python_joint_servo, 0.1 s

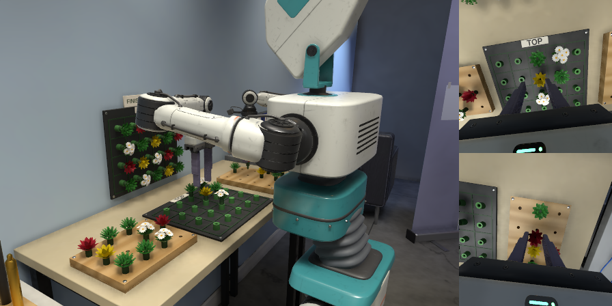R joints 86 55 -78 92 88 -98 32, 496 -319 101, 1 0 -100, 10 -100 0, 37. L joints 100 15 -96 89 99 -86 79, 456 19 104, 0 0 -100, 9 -100 0, 53. Torso joints 364. Base. Camera -281 837 489, 58 -77 -25, -80 -60 0
right.servo_j([1.494, 0.953, -1.363, 1.607, 1.530, -1.710, 0.551])
right.gripper.move(0.037)
left.servo_j([1.739, 0.259, -1.678, 1.553, 1.735, -1.509, 1.373])
left.gripper.move(0.053)
torso.move(0.364)
base.move(0.000, 0.000, 0.000)

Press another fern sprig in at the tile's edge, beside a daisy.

right.servo_j([1.507, 0.910, -1.355, 1.699, 1.551, -1.736, 0.685])
right.gripper.move(0.035)
left.servo_j([1.762, 0.394, -1.694, 1.641, 1.746, -1.511, 1.324])
